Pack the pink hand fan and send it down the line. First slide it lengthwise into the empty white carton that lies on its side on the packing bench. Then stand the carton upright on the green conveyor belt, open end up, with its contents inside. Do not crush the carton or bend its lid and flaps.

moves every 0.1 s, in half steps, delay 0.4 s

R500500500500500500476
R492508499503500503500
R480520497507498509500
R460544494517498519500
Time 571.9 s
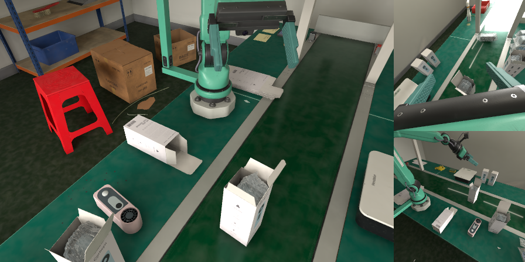C542 R523553345506554416400500492110

R438566491524494528500
R421586489533492533500
R411600488539490535500
R407608488541486534500
R404612490542484532500
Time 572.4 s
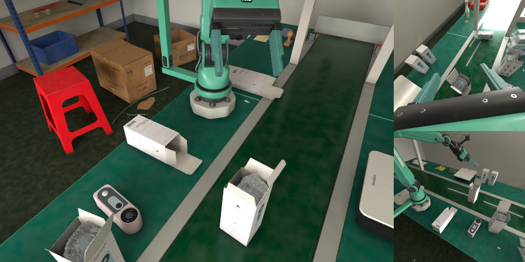C542 R517560344501562422401490490086

R404612490541482527500
R406614490542480525500
R408614491541478521500
R408614491543476517500
R410614492542474513500
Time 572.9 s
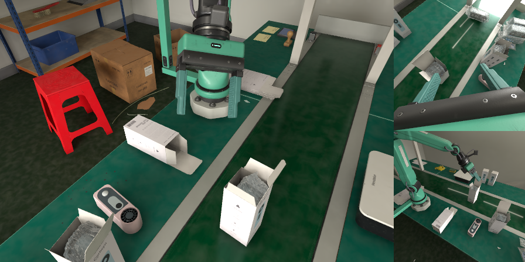C542 R500579341493580440406474476086

R412612492541474510500
R412612492540472506500
R413612493539472503500
R415614494538470501500
R418614492537470498500
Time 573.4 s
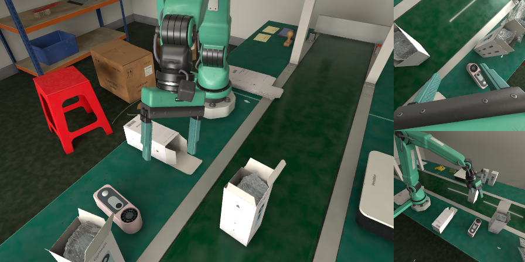C542 R483602339491593464416473453086

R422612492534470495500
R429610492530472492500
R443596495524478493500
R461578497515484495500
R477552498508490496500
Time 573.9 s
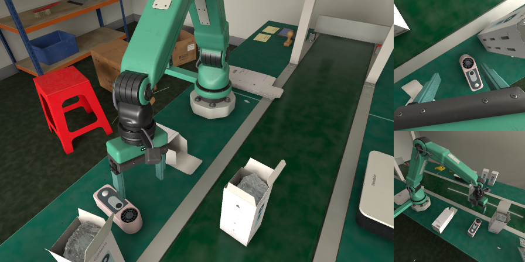C542 R466625337495599488428489431086

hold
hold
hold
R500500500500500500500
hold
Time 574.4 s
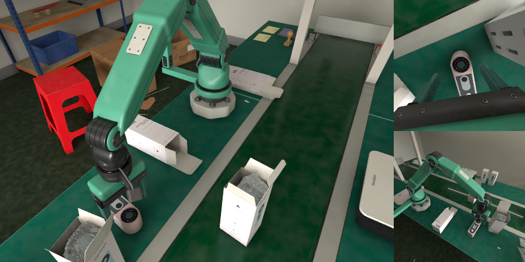C542 R458640337500600500436500423086

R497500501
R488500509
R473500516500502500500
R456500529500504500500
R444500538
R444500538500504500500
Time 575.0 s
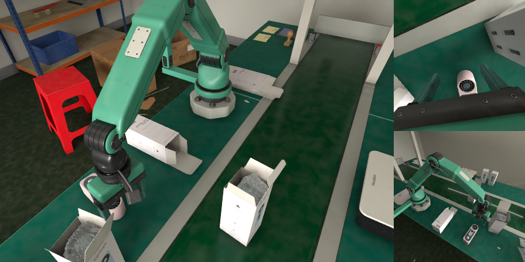C542 R457640337500600500437500423086

R456500529
R473500518
R487500508500502500500
hold
hold
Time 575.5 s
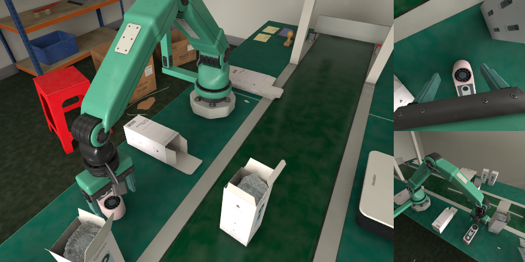C542 R448640342500600500435500424086

hold
R500510500500500500495
R500524500
R500542500
R500554500500500500495
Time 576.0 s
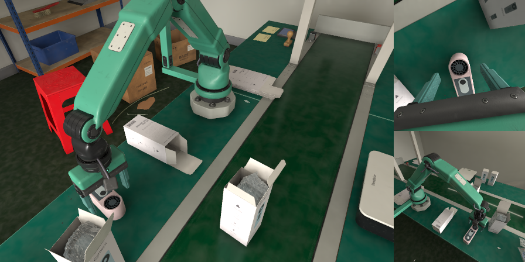C542 R446640344500600500434500425086

R500552500
R500544500500500500495
R500526500
R500514500500500500495
hold
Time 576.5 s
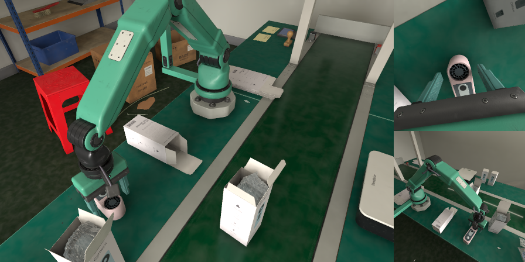C542 R446648344500600500434500425076

R500502500500500500495
hold
R500500500500500500495
hold
R500500500500500500495
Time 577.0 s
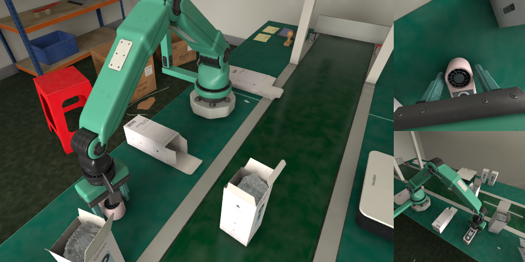C542 R446651344500600500434500425061

hold
R500500500500500500495
hold
R500500500500500500495
hold
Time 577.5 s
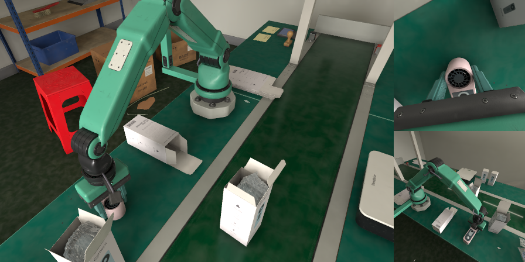C542 R446651344500600500434500425051

hold
R514488503
R532476507
R564470510500498500500
R596472517500496500500
R622480521500494500500
R636488524500490500500
R644496525502488501500
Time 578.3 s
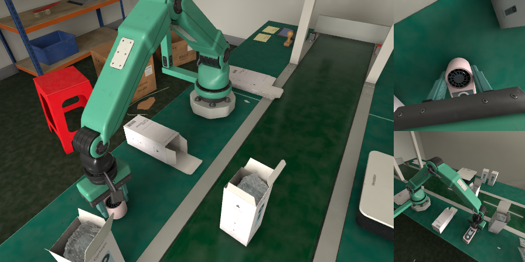C542 R449649345500600500434500425050

R646500526503486499500
R646500524502486501500
R646500526500488500500
R643498533500490500500
R638498546500492500500
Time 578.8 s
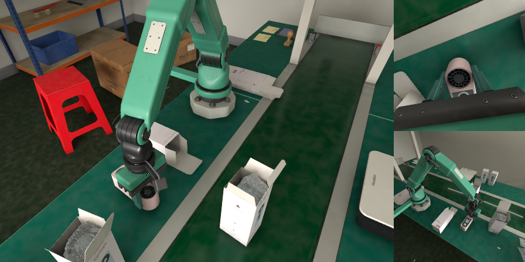C542 R474647349500600500439500421050

R620500568
R598502583
R568506583
R544506568
R523504544
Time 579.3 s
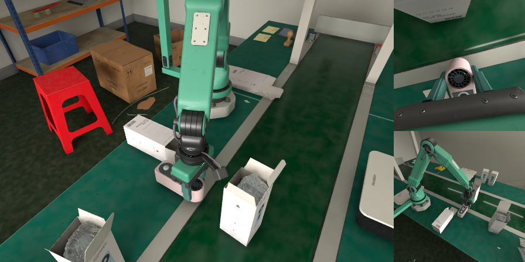C542 R505647357500600500445500417050

hold
hold
hold
hold
R488498509
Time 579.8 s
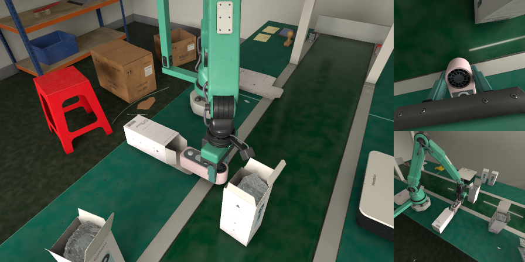C542 R514648370500600500445500416050

R475498517
R458498528
R445498536
R439498540
R436500543
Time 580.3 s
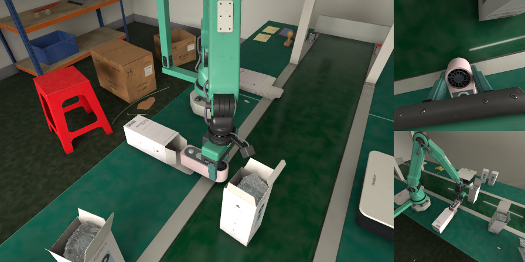C542 R512647372500600500445500416050

R436500543
R436500543
R442502539
R450506533
R464514525
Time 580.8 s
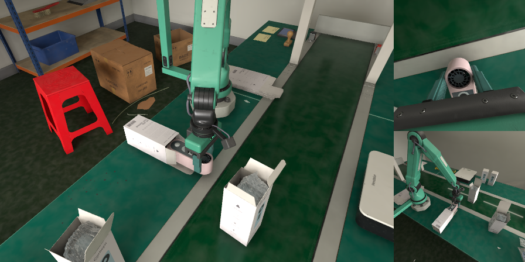C542 R501647379500600500445500416050

R474520519
R486518510
hold
hold
hold
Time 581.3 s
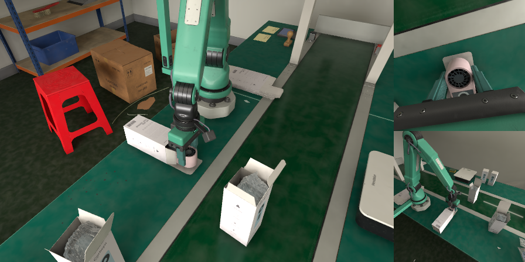C542 R492649385500600500445500416050

hold
R500500500500500500513
hold
hold
hold
R503500499
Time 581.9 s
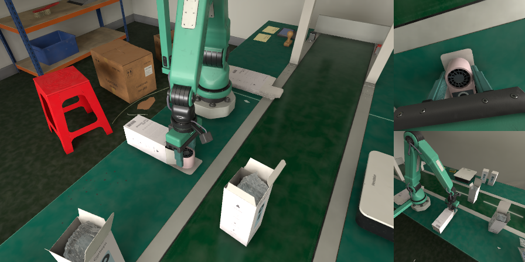C542 R491651386500600500445500416050

R511500493
R522500486
R536500477
R545500469
R545500469
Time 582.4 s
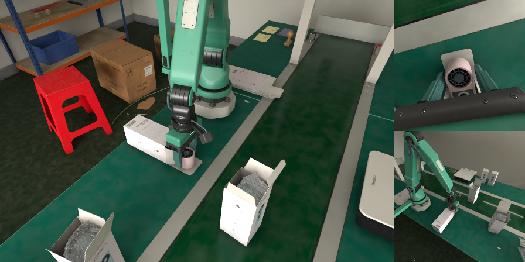C542 R491651385500600500445500416063

R538500475
R524500485
hold
R505500498
R503500499500500500460
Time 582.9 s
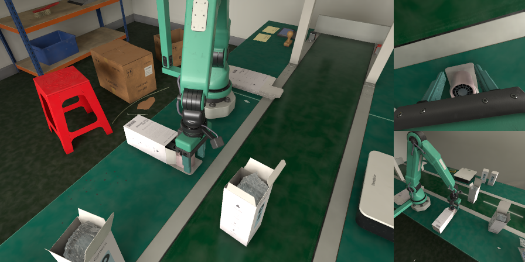C542 R499651380500600500445500416063

R500500500500500500460
R500500500500500500460
R500500500500500500460
R500500500500500500463
hold
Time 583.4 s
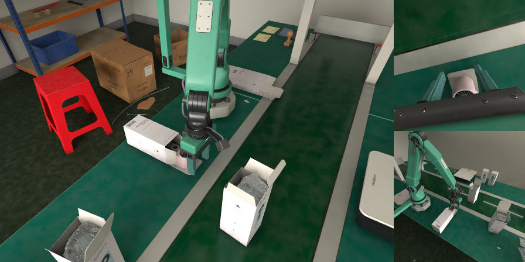C542 R501651379500600500445500416059

hold
hold
R497500501
R487500508
R475500517
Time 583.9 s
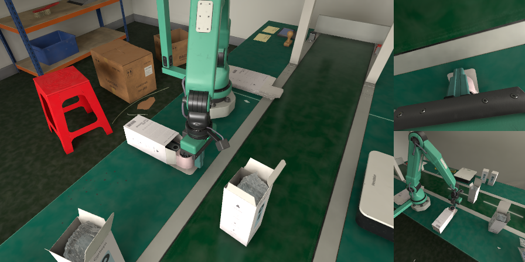C542 R501651379500600500445500416000

R458500528
R447500537
R439500542
R437500541
R444500538
R455500531
R472500520
